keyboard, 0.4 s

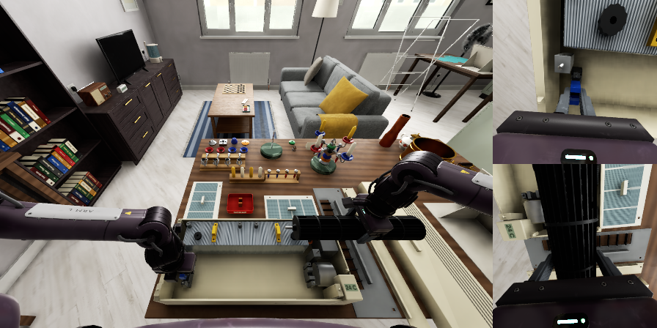R 368 549 243, 0 100 0, 0 0 100, 79. L -216 656 137, -4 100 -1, 100 4 0, 17. Base. Head 0 45. Camera 756, 0 71 70, 100 0 0

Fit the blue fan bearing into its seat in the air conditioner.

R> d1 w1 x6 L> d1 f23 w1 k2 j3 x17
